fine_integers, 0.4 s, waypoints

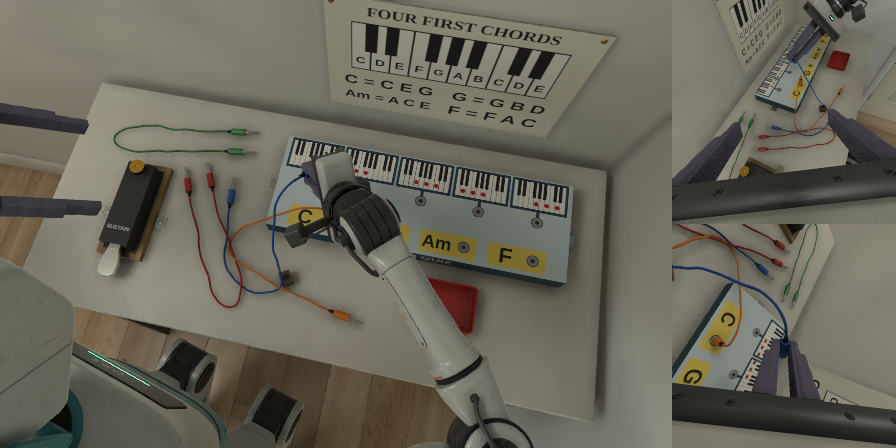R 546 -70 203, 39 58 -71, 56 46 69, 13. L 364 190 338, 50 -55 -67, -71 -70 5, 128. Base. Camera 246 -295 994, 28 18 -94, 45 -89 -3
54594,-7046,20286,10812,25606,11188,1312,36390,19043,33778,23985,-9777,10324,12800,0,0,0

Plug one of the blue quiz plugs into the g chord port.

56010,-13620,18939,17729,22235,14815,15,36382,19044,33768,23999,-9778,10323,12800,-18,1,1
